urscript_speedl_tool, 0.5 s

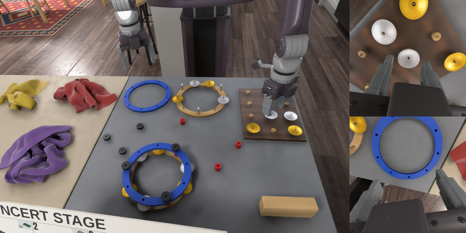R -181 441 734, 1 100 0, -95 1 -30, 94. L 274 537 536, 0 100 0, -86 0 -51, 49. Base. Camera 592, -7 71 70, 99 10 0

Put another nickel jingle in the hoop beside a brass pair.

speedl(in_tool([0.000, 0.000, 0.000, 0.00, 0.00, 0.00]), a=5) # right
rq_move(0) # right
speedl(in_tool([0.002, 0.004, 0.043, 0.00, 0.00, 0.00]), a=5) # left
rq_move(122) # left
set_base([0.000, 0.000, 0.000])
